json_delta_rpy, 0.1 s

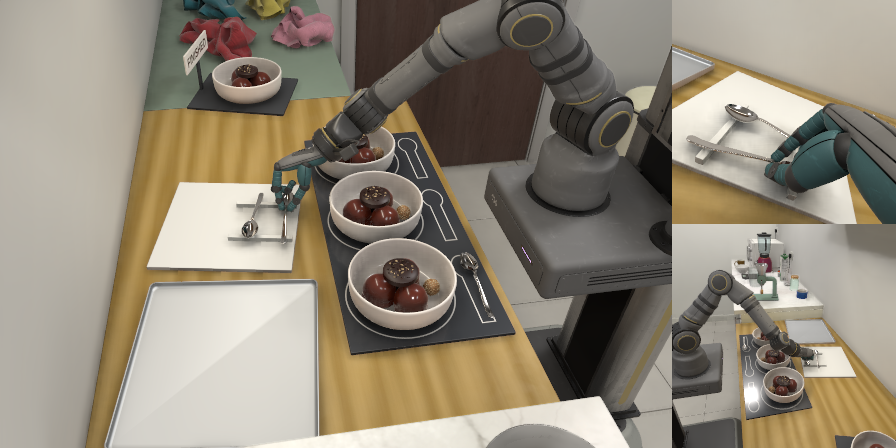R 576 -39 32, 25 38 -89, 94 -32 13, 0, tips 13 31 104, 14 46 105, 5 37 60. Base. Camera 623 815 697, -12 -76 -64, -99 16 0

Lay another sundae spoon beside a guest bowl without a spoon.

{"arm": {"position": {"x": 0.0, "y": 0.2, "z": 6.3}}}
